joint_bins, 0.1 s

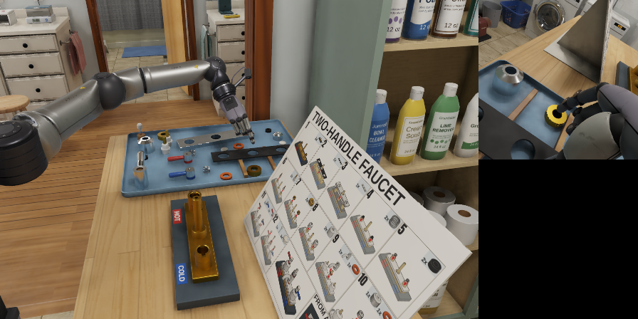R joints 95 25 -89 51 43 -82 114, 316 -659 963, 0 -38 -93, -100 -1 0, 46, tips 13 0 105, 13 80 105, 5 36 62, -8 34 56. Torso joints 721. Base. Camera -623 -466 1438, 85 -15 -50, -18 -98 -1

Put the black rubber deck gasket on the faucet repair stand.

125 129 131 126 128 129 131 140 128 128 128 128 128 128 128 128 128 128 128 128 128 128 128 128
